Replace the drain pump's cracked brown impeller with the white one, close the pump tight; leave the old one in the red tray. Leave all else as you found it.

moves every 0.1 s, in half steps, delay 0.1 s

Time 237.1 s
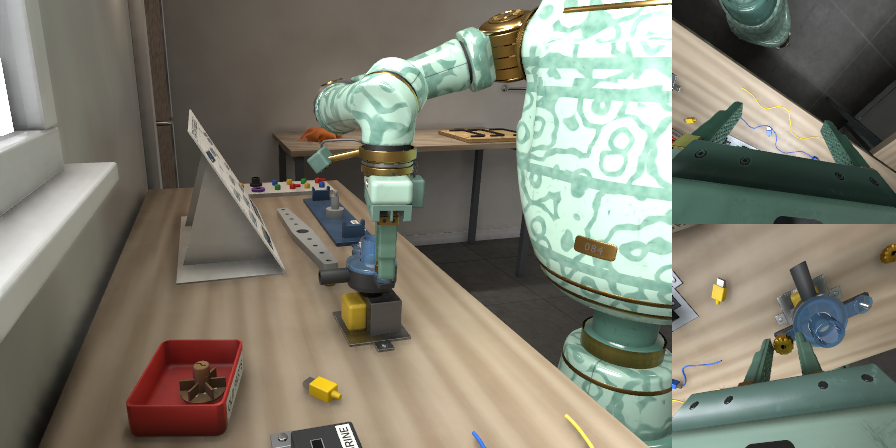C518 R515565409500600500478500597032e502520480 L595524349500600499559500419110e653489312

R502498501500388500500
R502498501500388500500e513528497
R502500501499386502500
R500500500499386502500
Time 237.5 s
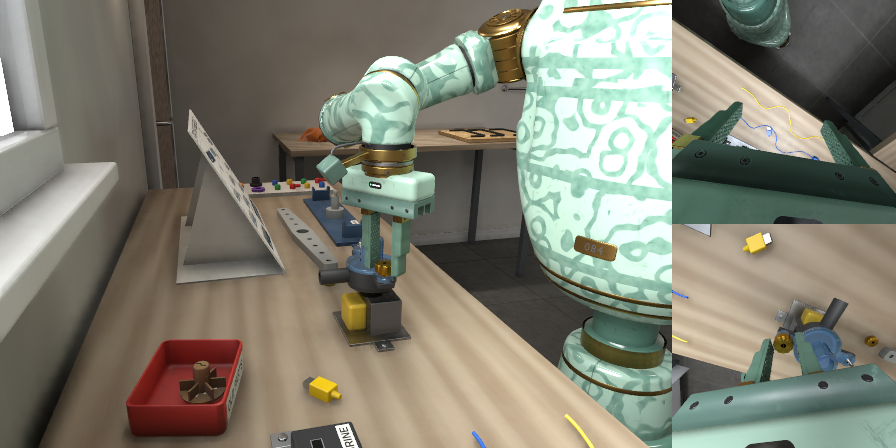C518 R515565409500600500413500549032e504525479 L595523349500600499559500419110e653489312

R500498500499386502500
R500498500500386500500e515530494
R502500501500386500500
R500500500500394500500
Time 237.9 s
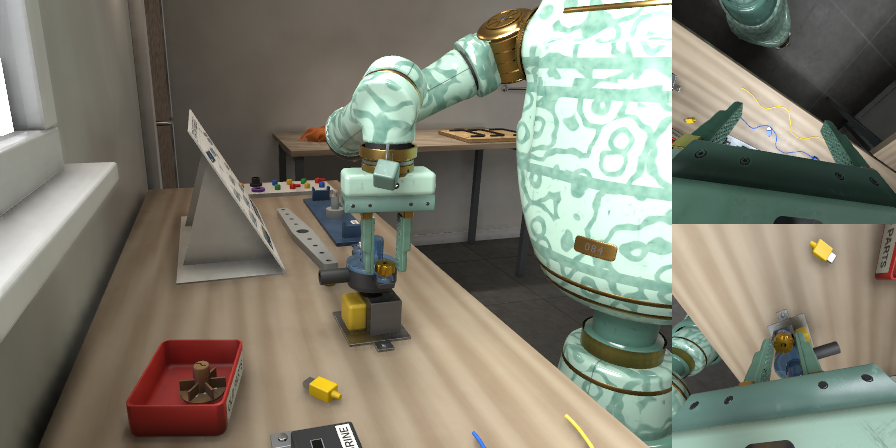C518 R515565410500600500405500469032e507531478 L595524349500600499559500419110e653489312

R500498500500434500500
R502500501500476500500
hold
R500500500500500500500
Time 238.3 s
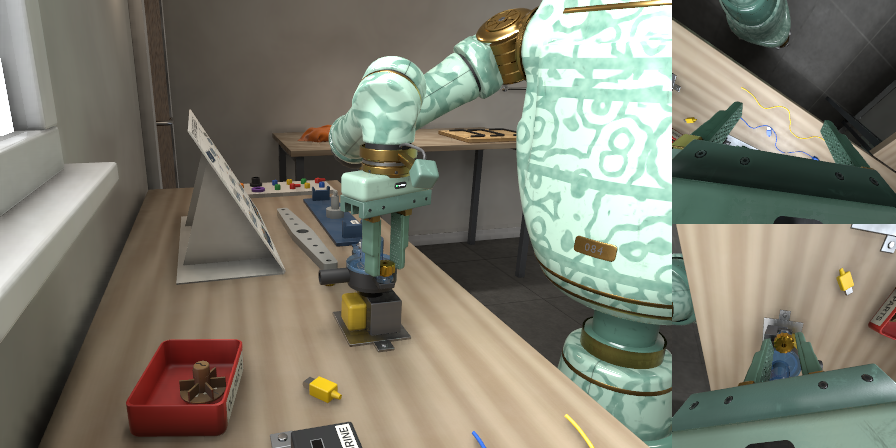C518 R515565410500600500418500442032e509533478 L595523349500600499559499419110e653489312

R500498500
R500498500500508500468
R502500501500550500500e496492505
R500500500500596500500
R500500500500618500500
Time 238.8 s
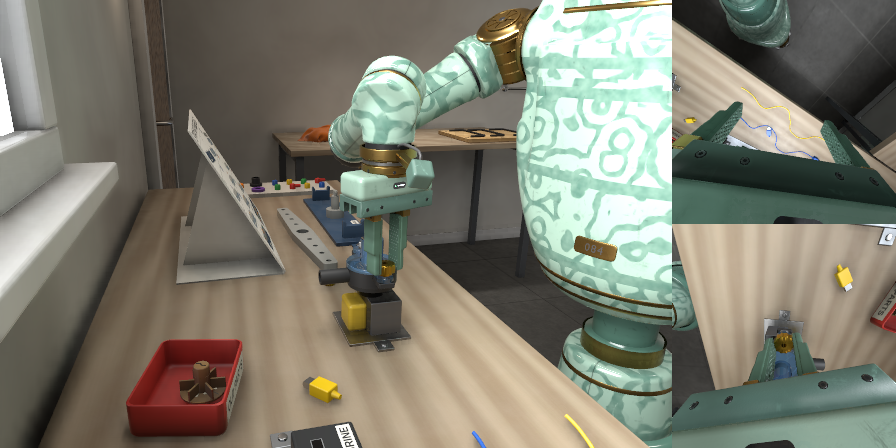C518 R515565409500600500407500463024e507531478 L595523349500600499559499419110e653489312

R500500500500622500500e484470507
R500500500501622498500
R499500502501622498500
R499500502501622498500e487474503
